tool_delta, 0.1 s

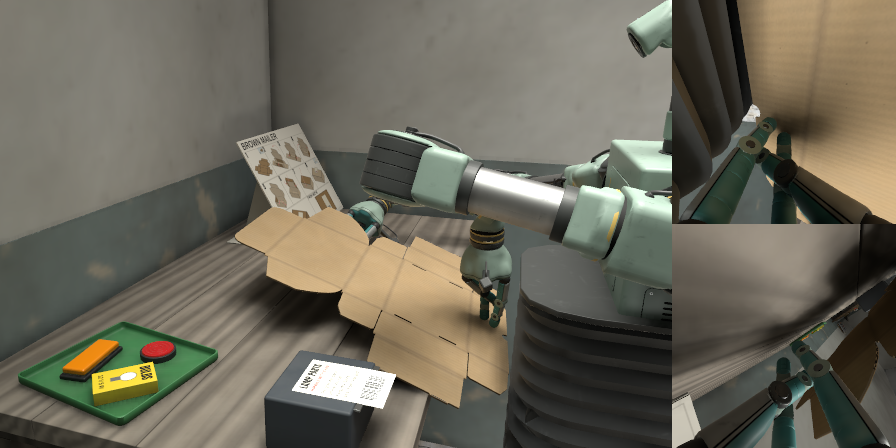R 19 430 1212, -52 48 -71, 4 -82 -58, 30, tips 0 33 130, 13 12 155, -15 8 155. L 284 466 956, 8 99 11, -96 11 -26, 28, tips 0 -34 130, 12 -12 155, -13 -7 155. Base. Camera 1286, 0 29 96, 100 0 0

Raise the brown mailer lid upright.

R502511517496502498501t500501500i500500500m500500500 L500501500500500500504t500501500i500499499m492499500 B500500500
